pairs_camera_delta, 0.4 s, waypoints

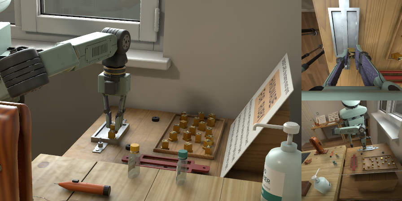R -109 64 1491, -4 95 31, 97 10 -20, 18. Base. Camera 585, 4 -95 -31

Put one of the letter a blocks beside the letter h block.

position x=-1 y=+14 z=+3 rotation rx=+0.1 ry=+0.0 rz=-0.1 grip=-4 | base forward=+0 left=+0 turn_left=+0.0
